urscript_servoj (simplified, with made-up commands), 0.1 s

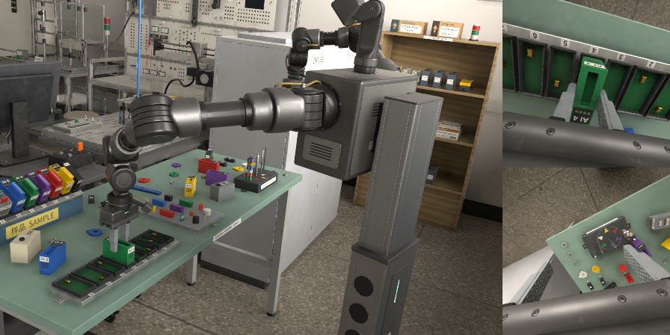R joints 124 39 -129 87 -75 27 133, 560 -396 354, 1 0 -100, 0 100 0, 110. L joints 84 66 -118 88 -57 -2 126, 436 546 69, 0 1 -100, -24 97 1, 32. Torso joints 805. Base. Camera -652 1325 761, 60 -74 -31, -75 -65 9
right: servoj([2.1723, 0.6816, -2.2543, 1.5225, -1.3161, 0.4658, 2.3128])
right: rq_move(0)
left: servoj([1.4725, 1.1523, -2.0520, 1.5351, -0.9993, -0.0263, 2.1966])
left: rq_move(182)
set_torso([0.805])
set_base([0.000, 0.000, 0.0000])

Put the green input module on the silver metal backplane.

right: servoj([2.1691, 0.6698, -2.2547, 1.5100, -1.3179, 0.4719, 2.3110])
left: servoj([1.4361, 1.1335, -2.0566, 1.4978, -0.9627, -0.0117, 2.1827])
left: rq_move(203)
set_torso([0.804])
set_base([0.000, 0.000, -0.0003])
